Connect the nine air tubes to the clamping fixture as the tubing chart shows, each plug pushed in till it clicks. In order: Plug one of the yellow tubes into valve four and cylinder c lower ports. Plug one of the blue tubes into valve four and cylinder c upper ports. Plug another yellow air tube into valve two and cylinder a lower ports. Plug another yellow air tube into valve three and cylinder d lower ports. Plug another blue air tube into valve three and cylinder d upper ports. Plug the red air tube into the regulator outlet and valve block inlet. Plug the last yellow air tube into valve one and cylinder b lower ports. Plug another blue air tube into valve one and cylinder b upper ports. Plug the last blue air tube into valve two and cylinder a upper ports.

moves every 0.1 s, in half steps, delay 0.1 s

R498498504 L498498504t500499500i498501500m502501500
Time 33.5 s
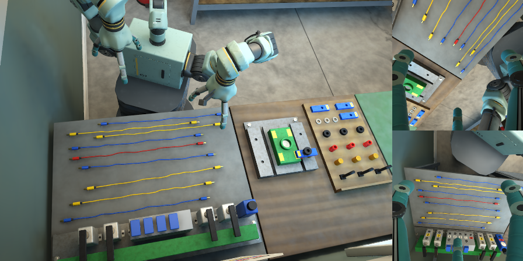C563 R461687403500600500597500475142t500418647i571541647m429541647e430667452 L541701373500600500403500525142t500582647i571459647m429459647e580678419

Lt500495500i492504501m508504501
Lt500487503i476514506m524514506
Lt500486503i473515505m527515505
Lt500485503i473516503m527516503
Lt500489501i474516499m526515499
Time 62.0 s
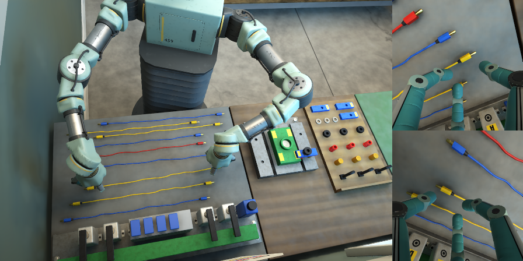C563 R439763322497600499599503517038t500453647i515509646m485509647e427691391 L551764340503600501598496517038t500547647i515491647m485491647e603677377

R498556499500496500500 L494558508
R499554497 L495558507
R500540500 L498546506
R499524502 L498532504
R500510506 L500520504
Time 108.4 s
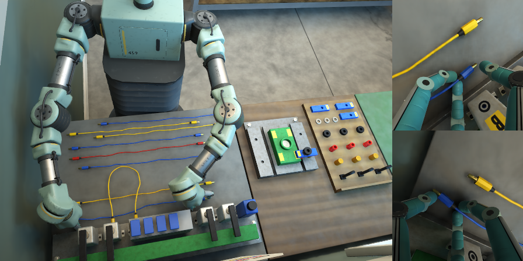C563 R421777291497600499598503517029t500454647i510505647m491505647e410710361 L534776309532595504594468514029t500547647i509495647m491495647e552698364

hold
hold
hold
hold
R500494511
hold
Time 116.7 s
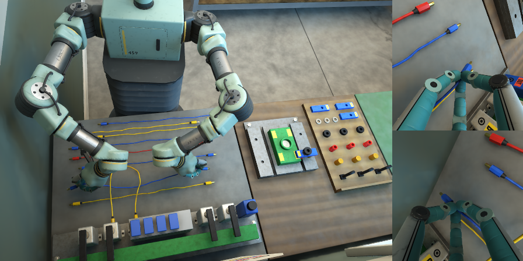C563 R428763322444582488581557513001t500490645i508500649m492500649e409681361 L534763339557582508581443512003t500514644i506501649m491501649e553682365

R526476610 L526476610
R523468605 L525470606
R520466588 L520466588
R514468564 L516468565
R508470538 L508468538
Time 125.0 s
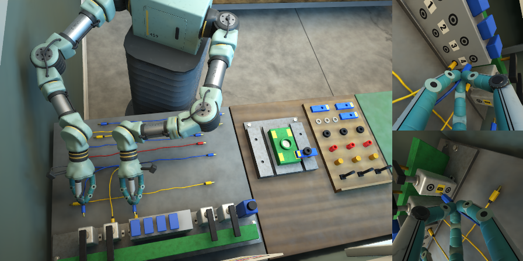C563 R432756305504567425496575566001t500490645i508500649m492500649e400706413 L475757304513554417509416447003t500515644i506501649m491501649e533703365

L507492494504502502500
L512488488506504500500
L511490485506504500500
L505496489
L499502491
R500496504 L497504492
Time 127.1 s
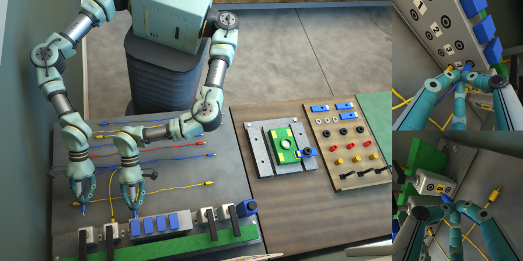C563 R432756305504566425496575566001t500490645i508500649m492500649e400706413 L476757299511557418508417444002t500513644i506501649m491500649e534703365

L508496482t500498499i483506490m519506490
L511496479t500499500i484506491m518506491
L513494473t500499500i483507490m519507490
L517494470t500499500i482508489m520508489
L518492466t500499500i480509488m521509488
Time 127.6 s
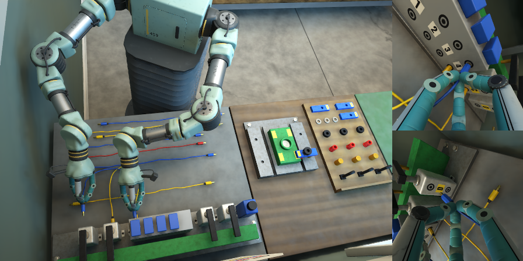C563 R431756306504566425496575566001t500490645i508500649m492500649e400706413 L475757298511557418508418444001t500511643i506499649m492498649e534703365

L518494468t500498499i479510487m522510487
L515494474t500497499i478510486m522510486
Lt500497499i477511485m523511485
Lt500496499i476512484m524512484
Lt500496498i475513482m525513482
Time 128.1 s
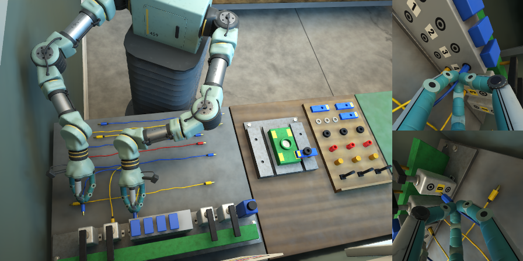C563 R431756306504566425496575566001t500490645i508500649m492500649e401706413 L476756297511557419507418443000t500510642i506498649m492497649e534703365

Lt500496498i475514481m526515481
hold
L514498482
L510500491
L506502500
L503504508
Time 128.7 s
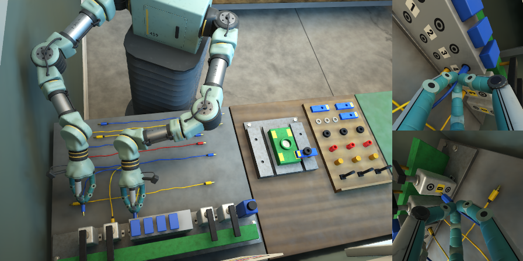C563 R431756305504566425496575566001t500490645i508500649m492500649e401706413 L476756296511557418508418444000t500509641i505496649m494495649e534703365

L502504512
hold
L503502508
hold
hold
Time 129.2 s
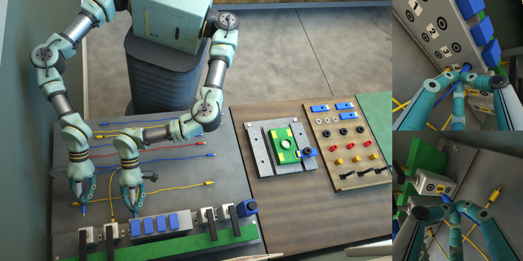C563 R432756305504567425496575566001t500490645i508500649m492500649e400706413 L476757297512556418508417445000t500512642i505499649m494499649e534703365

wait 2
Lt500506499i504498500m496498500
Lt500505498
L502498505t500505498m496497500
Lt500506499i504497500m496497500
Lt500512503i504497500m497496500
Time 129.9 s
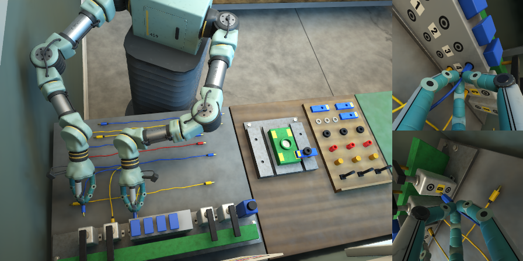C563 R432756305504567425496575566001t500490645i508500649m492500649e400706413 L476757298512556418508417444007t500517641i508498648m491498648e534703365

Lt500515505i503496500m497496500
Lt500516505i503496500m497496500
Lt500515503i504497500m496497500
Lt500513502i504497500m497497500
Lt500510500i504497499m498498499
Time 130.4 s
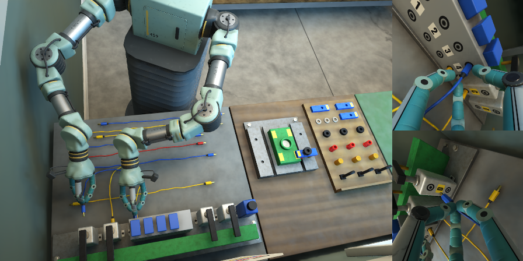C563 R432756305504567425496575566001t500490645i508500649m492500649e400706413 L476757298512556418508417444028t500537646i512493648m486493648e534703365

Lt500506500i502498499m500499499
Li501499499m500500499
hold
hold
R517496505 L505480515
R532496507 L511460531
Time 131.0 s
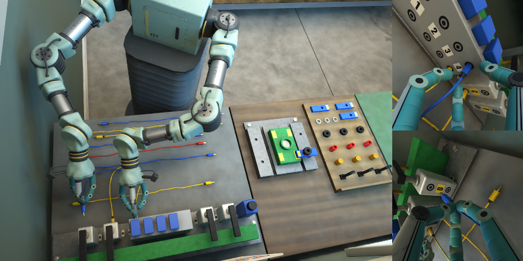C563 R432756305504567425496575566001t500490645i508500649m492500649e400706413 L476757298512556418508417444038t500547647i515491647m485491647e534703365

R553496509 L526440546
R565496510 L546432556e555450488
R573498507 L566432560
R575498503 L579438559
R576496495 L589446557
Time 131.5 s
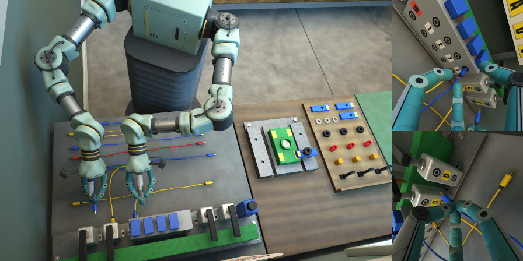C563 R443756306504566425496575566001t500490645i508500649m492500649e404706411 L483746307511556418508417444038t500547647i515491647m485491647e543695363

R570496488 L591452553
R553498481 L579464544
R534498480 L562472532
R517496485 L537484520
hold
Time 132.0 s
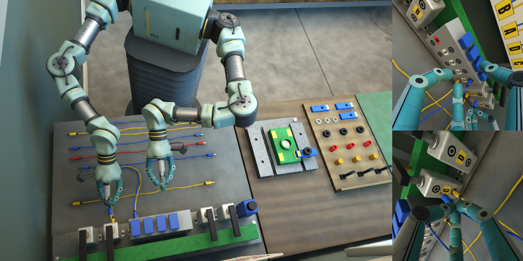C563 R455756302504567426496575567001t500490645i508500649m492500649e413707406 L500738316511556418508417444038t500547647i515491647m485491647e560687363

R500496500 L504496506
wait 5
L498498504
hold
R498496504
hold
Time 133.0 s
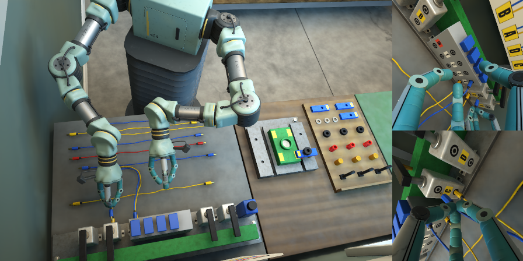C563 R455756302504567426496575566001t500490645i508500649m492500649e415707405 L501737317512556418508417444038t500547647i515491647m485491647e562686363

R498496504 L498496504
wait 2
R497494497502498501500
R496492490502496501500
R497494486
R502498490
R505502493
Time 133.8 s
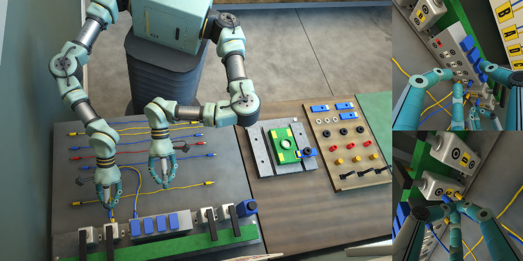C563 R454756300505567426495574567001t500490645i508500649m492500649e416706404 L500737317512556418508417444038t500547647i515491647m485491647e562686363

R506504496
R504504495
R506504496
R504500495
R502496494
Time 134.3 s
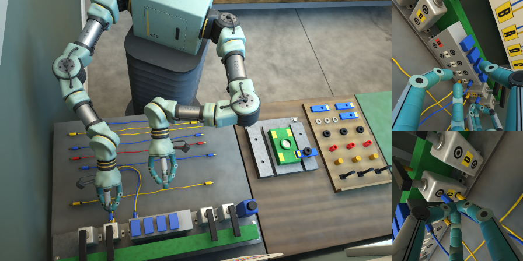C563 R455757298505567426495574567001t500490644i508501649m492501649e419707403 L500737317512556418508417444038t500547647i515491647m485491647e562686363

R500492494m514495493
R501490492t500502500i485494492m515494492
R500490494t500503499i483493491m516493491
Rt500502500i485494492m514494492
R502494496t500501500i486494493m513495493
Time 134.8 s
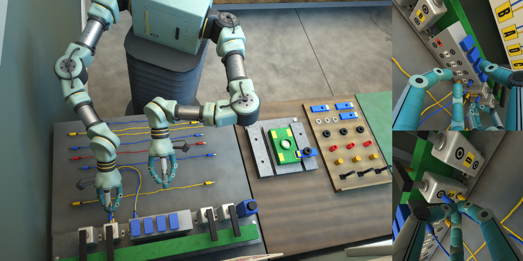C563 R455756297505568426495574567000t500491644i508502649m492502649e420707403 L500737317512556418508417444038t500547647i515491647m485491647e562686363

hold
Rm514495493
hold
hold
hold
R502498494
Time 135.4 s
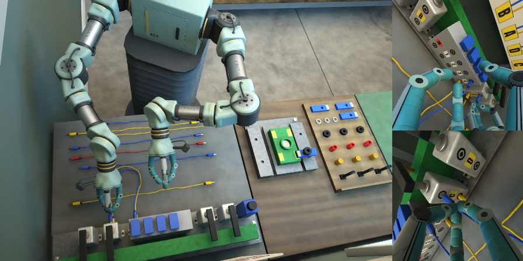C563 R455756297505567426495574567000t500492644i508502649m492502649e420707403 L500737317512556418508417444038t500547647i515491647m485491647e562686363

R502498490
R504498484
R506496481
R507494479i486493492
R506494476498500499500
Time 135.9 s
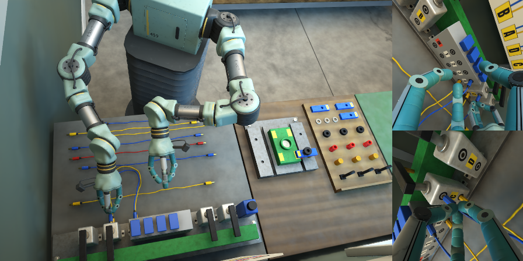C563 R455756296505568427494574567001t500493644i508505650m493505650e422707402 L500737318512556418508417444038t500547647i515491647m485491647e562686363

R507494473
R508494471
Rt500499501i484488491m515488491
Ri482485489m516485490
Rt500497502i481485488m516483489
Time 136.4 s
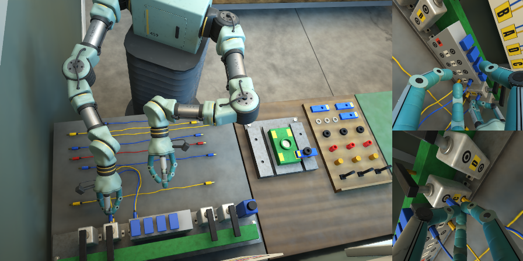C563 R456755294505568427495573568003t500498641i509509651m494512650e426707401 L500737318512556418508417444038t500547647i515491647m485491647e561687363

Rt500496503i479486487m517482488
R506498490t500496503i478485486m519481486
Ri477484485m520481485
R508496486t500497503i476484484m521480484
R508494482t500498502i475483483m522480483
R510490476t500499502i474483482m523479482
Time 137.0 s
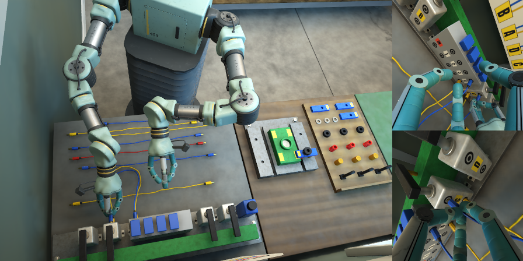C563 R456755293505568427495573568001t500500638i509508651m493512650e427707401 L500737317512556418508417444038t500547647i515491647m485491647e562687363

R512490472t500499502i473482481m524478481
R512490472t500499502i472481480m525477480
hold
hold
hold
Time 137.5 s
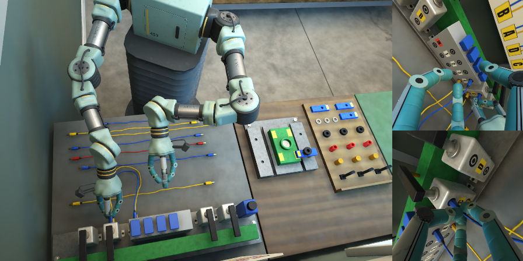C563 R456754291505568427495573568002t500501638i508509650m493512650e431706400 L500737318512556418508417444038t500547647i515491647m485491647e561687363

hold
R505502498
R501506513e466498508
R498510525
R498512532
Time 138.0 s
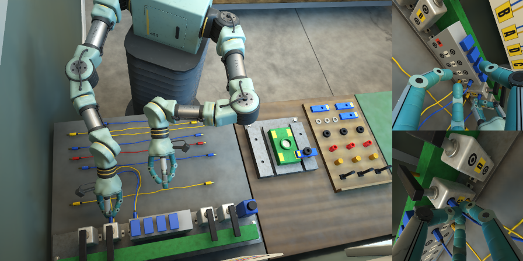C563 R456754292505568427495574567000t500498640i509506650m492509650e429706400 L500737317512556418508417444038t500547647i515491647m485491647e561687363

R497510527
R498508521i474490483m525486482
Rt500503499i480497489m519492489
Rt500499501i485500494m512498494 L500496504
Rm512498494
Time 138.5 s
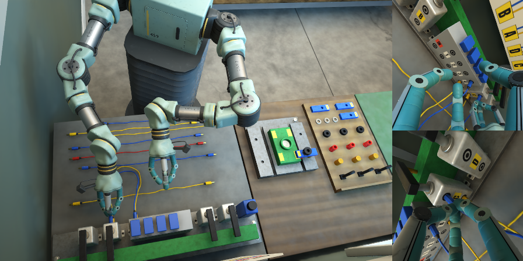C563 R456755294506567426495575566000t500493644i509496648m494499648e422706402 L501737317512556418508417444038t500547647i515491647m485491647e562686363

Ri484500493
Rt500494500i500509501m498506501
Rt500494500i500509501
Rt500493500m498506500
Rt500491501i502506500m498506500
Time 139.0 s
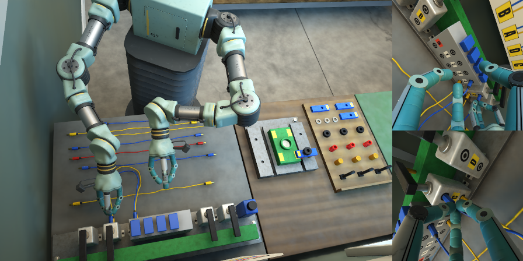C563 R456756295506567426495574567005t500487644i509501649m491502649e422706402 L501737317512556418508417444038t500547647i515491647m485491647e562686363

R500500506t500490502i503505500m497505500
Rt500490502i504503500m496503500
Rt500489502i504503500m496502500
Rt500490501i504503500m496502500
Rt500490501i504503500m496503500
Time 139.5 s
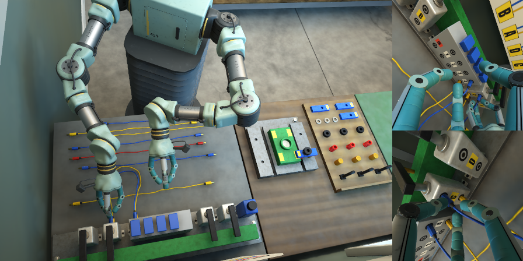C563 R456756295505567426495574567022t500472647i512507649m487507649e422706402 L501737317512556418508417444038t500547647i515491647m485491647e562686363

Rt500490500i504502499m497502499
Rt500490500m499501499
Rt500490500m501500498
Rt500492500i499500499
Ri499499498
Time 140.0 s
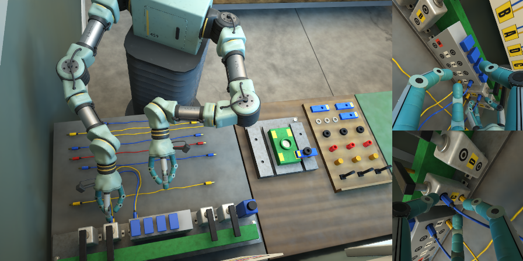C563 R456756295505567426495574567037t500457647i516509648m485509647e422706402 L501737317512556418508417444038t500547647i515491647m485491647e562686363

R500494506
R497476518503502499500 L499490502506496502500
R490454535507506499500 L499482502513492505500
R478428552512514498500 L498472504520486508500
R465416563519522497500 L498466504524480510500
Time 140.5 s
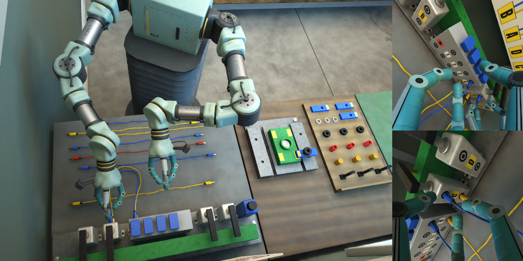C563 R455752298504569427496573569038t500454647i515508646m485509646e420704403 L501736317513560421511420441038t500547647i515491647m485491647e562685363

R453416565522530494500 L498462506528478512500
R444426561525536493500 L498462504530476512500
R438438554524538490500e479436513 L498462506529476514500
R438446550522540490500 L500464506527474513500
R435452547522542490500 L501464507524474514500
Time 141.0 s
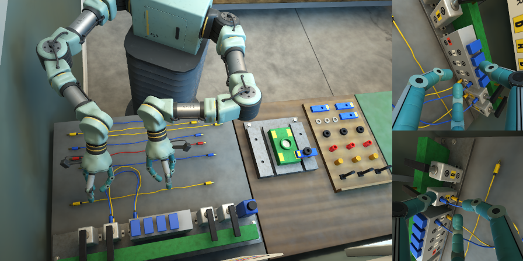C563 R444738310493579439516561577038t500454647i515508646m485509646e411690406 L501730317518575437528435430038t500547647i515491647m485491647e559678364

R436454545519542491500 L501464509524472514500
R434454544517542490500 L502466512522472516500
R437456543516542487500 L502468512520470515500
R437454543516542487500 L503470514515468515500
R438456544514542486500 L504474517514466514500
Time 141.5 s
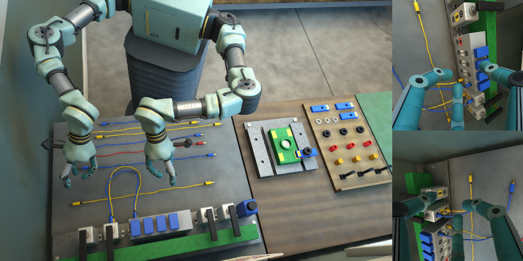C563 R430729319483587453544549575038t500454647i515508646m485509646e407680409 L501724319521587454549450428038t500547647i515491647m485491647e557671366

R441456543512544486500 L505476519509466515500
R444458540508544486500 L506480522507464514500
R452462536504544484500 L505482524501464513500
R459468531502542484500 L506488526498464510500
R473476523500534485500 L505490524496470509500
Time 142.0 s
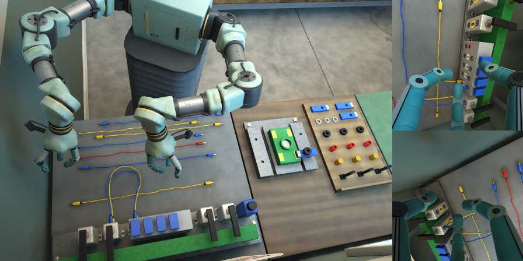C563 R418721327480592465570538560038t500454647i515508646m485509646e404672413 L502720323522591465570460441038t500547647i515491647m485491647e556665368

R483484515498526488500 L504494521496478505500
R492492508499516493500 L504496512497486503500
hold
hold
hold
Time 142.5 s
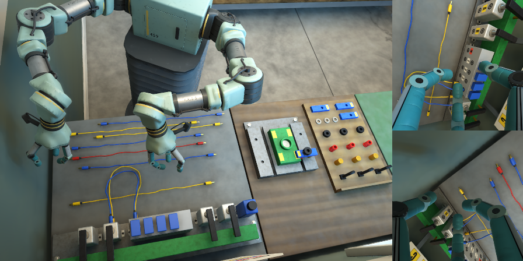C563 R415719329482593468581533548038t500454647i515508646m485509646e402670415 L503719326524591465578461452038t500547647i515491647m485491647e556661369

hold
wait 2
B501500505
B506500518
B512501536
B517501551
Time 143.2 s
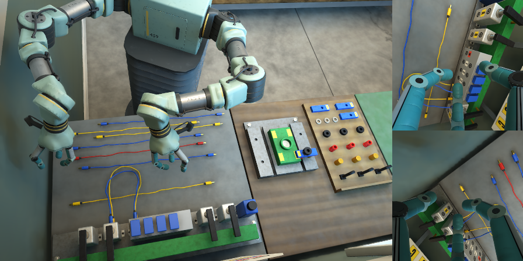C563 R420718326483593467579533551038t500454647i515508646m485509646e403670412 L507719326525591466580461455038t500547647i515491647m485491647e558661369

B519502560
B519502560
B516502552
B512501537
B506500519
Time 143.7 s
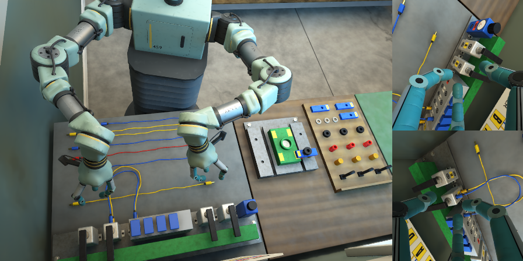C563 R452720301490593465568533566038t500454647i515508646m485509646e417670384 L537720318531591472588461471038t500547647i515491647m485491647e577661373

R495494511498500499500
L493494506
hold
hold
R503500497
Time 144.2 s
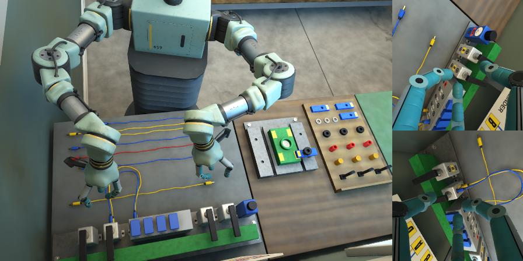C563 R454719301490593464566533567038t500454647i515508646m485509646e419670380 L539719320532591472588461473038t500547647i515491647m485491647e580661374

hold
hold
hold
hold
hold
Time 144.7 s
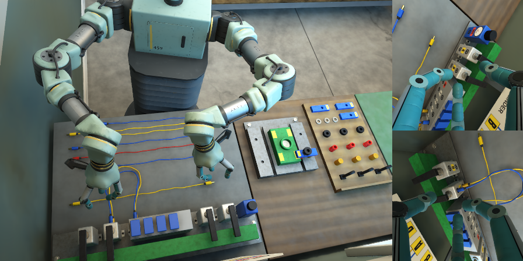C563 R455719300490593464566533567038t500454647i515508646m485509646e420670380 L540719319532591473588461473038t500547647i515491647m485491647e580661374

hold
hold
R484516506503506499500 L501518507501496503500
R468536510506512496500 L500540511503490508500
R444564514509520495500 L500568515506482511500
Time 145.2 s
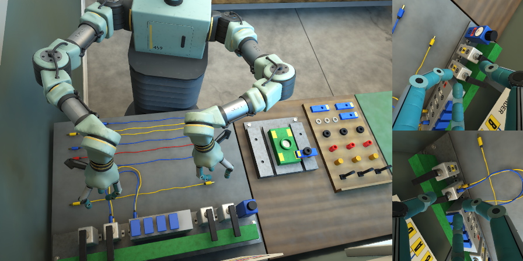C563 R453720300490593465568532566038t500454647i515508646m485509646e420670380 L540721319531591473589462474038t500547647i515491647m485491647e580662374

R432582517512526492500 L499584517508478516500
R425592519515532491500 L500594520510474517500
R425596519517536490500 L500598520511472520500
R430596516517538490500 L501596518511472520500
R435594516517538490500 L502592516510472522500
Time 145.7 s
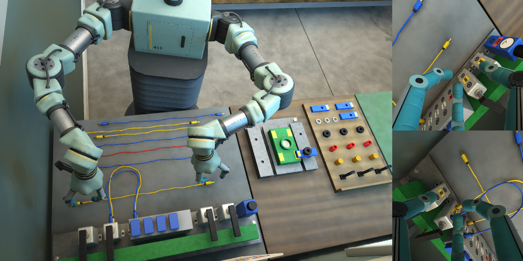C563 R439738304490597476582522554038t500454647i515508646m485509646e412679381 L539739323524596484596474487038t500547647i515491647m485491647e583671371

R444590514517540490500 L503586514510472522500
R453584513518540488500 L504580512510470522500
R464576509520540489500 L503572508510470522500
R474568506517538490500 L504564506510470522500
R485552505515532491500 L502550505510476517500
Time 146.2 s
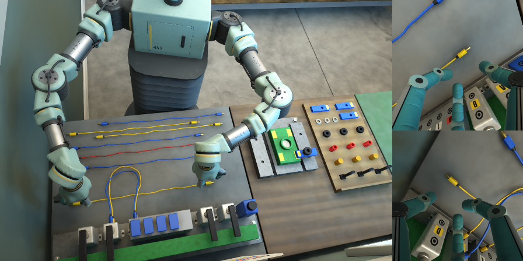C563 R429757306493599492595509530038t500454647i515508646m485509646e412691379 L539757325511599496599489507038t500547647i515491647m485491647e588684370

R491536505511524494500 L503534503507482514500
R498518506506514496500 L500518504503490508500
R500506506503508499500
hold
hold
